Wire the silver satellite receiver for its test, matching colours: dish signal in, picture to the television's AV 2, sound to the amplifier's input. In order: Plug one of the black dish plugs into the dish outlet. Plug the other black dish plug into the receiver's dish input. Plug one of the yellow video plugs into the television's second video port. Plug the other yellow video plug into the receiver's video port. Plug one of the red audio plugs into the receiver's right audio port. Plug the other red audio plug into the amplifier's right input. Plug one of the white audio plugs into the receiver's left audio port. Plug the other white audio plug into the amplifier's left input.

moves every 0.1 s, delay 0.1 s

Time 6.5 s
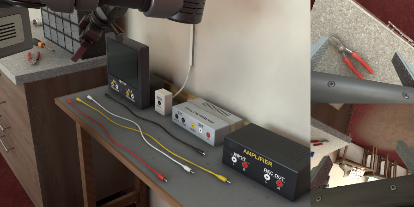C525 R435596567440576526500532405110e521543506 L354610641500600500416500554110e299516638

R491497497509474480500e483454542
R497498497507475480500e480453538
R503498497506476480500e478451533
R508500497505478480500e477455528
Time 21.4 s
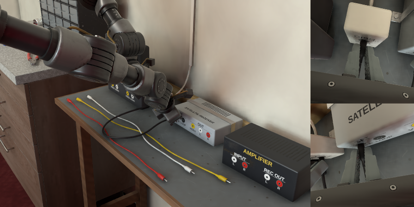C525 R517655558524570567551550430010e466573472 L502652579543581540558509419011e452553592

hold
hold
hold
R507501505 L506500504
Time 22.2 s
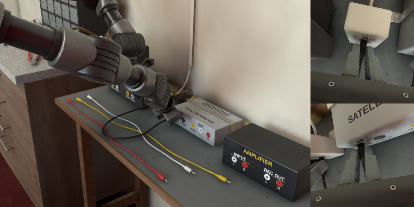C525 R517655558525569568551550430010e468572468 L502652579544580541558509419011e452553592

hold
R500500500 L500500499
hold
hold
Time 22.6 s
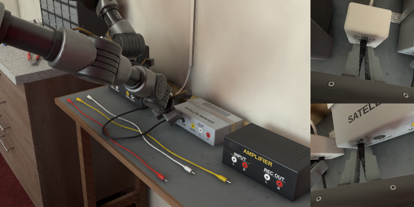C525 R517655558526569568551550430010e468572468 L502652579545579541558509419011e452553592

R500500499500500500516 L499500499500500500516
hold
R499500500
hold
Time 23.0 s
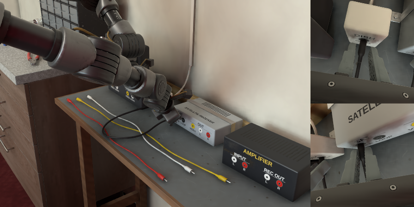C525 R517655558526569568551550430025e468572468 L502652578545579541558509419027e452553591

hold
R500499500 L500500501
R500498498 L499498500
R499495495 L497494497
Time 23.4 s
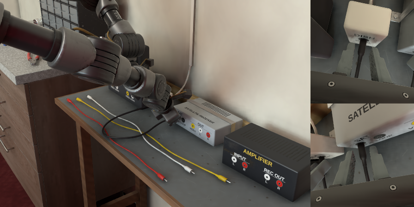C525 R517655558526569568551550430026e468572468 L502652579545580541558509419027e452553592

R498490487499501500500 L491489495500499500500
R499484477499502500500 L483484494500498500500
R503481463498504499513 L472481496500495500512e502491501
R509480451497507498500 L463482499500491499500e506485493
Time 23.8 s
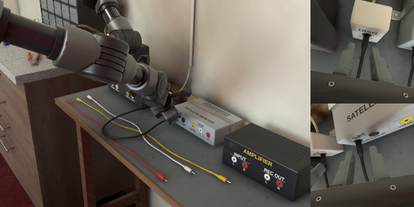C525 R517650549528570566549549428026e475567455 L495646577544580542561508421027e452551593

R515480440495509497500 L454484505500487499500e509480486
R521481435494511497500 L448487509500484499500e511477478
R523484432494512497500 L445489513501482499500e511479474
R523485434493513497500 L445491515501480499500e511479469
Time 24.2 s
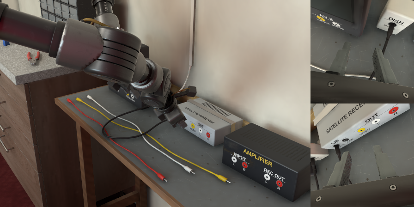C525 R524643528538572557541542419039e481560439 L479641579538579548573507432039e455544588

R521489439492514497500 L448494516501477500500e509482468
R519493448492515497500 L452496519501472499500e507484471
R516499456491516498500 L456500522501467499500e504489481
R513503464490517498500 L460504524502463499500e501497497
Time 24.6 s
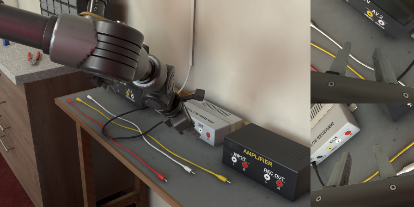C525 R533639502553576538523530408039e483552423 L457639586518578560593505465039e459536576

R511506469489518499500 L463506525502460499500e498502512
R510507472489519499500 L465507525502459498500
R510508471489519500500 L465507525502459498500
R509508472489519500500 L465508524503459499500
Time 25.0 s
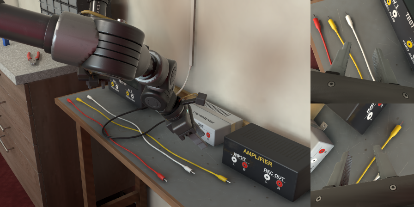C525 R537641491560578516503518402039e483553426 L444641594490577564599503512039e458537580

R510510474489518501500 L468509522502461500500
R509512479490517502500 L473512518502464500500
R507513485491514502500 L481512514502471500500
R504511492494510501500 L488511508502480500500
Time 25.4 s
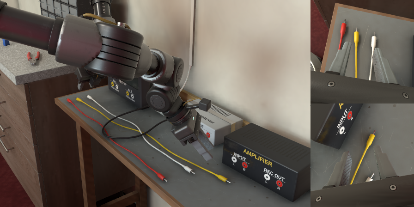C525 R540645482559580491479505402039e482556435 L432645602460575553580501559039e453541595

R502508496496506501500 L495507504501489500500
hold
hold
hold
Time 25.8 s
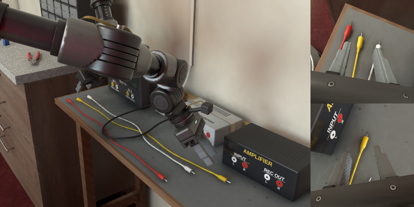C525 R541648480557580483472500404039e481559442 L430648604453574548571500570039e451545600

hold
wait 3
R499499499
hold
hold
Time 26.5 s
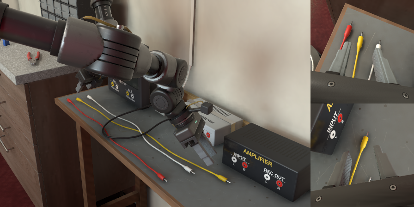C525 R541648480558580483472500404039e481559442 L430648604453574548572500570039e451545599

hold
R502503499500500500490 L497504502500500499484
R505506498 L494510505e499506500
R507510498500501500500 L490519509500501500500
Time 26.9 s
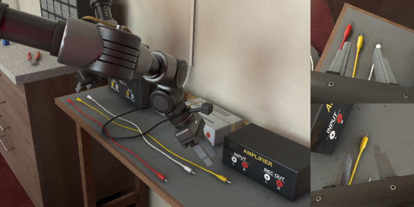C525 R542649480558580483472500404039e481559442 L430649605453574548572500570035e451545600

R509513498 L488526511
R511517497500501500500 L488527511500501500500e490524508
R513518496500501499500 L491523509500501500500e489524509
R511517496 L494516506
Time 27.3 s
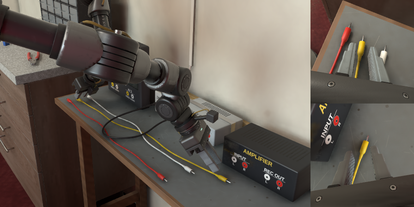C525 R547655478557580482470500404029e478564447 L425659609454574548573500569023e447554602

R508516497 L497509503500500500478
R507512497500501500500
R504511498
R503508499 L500500500
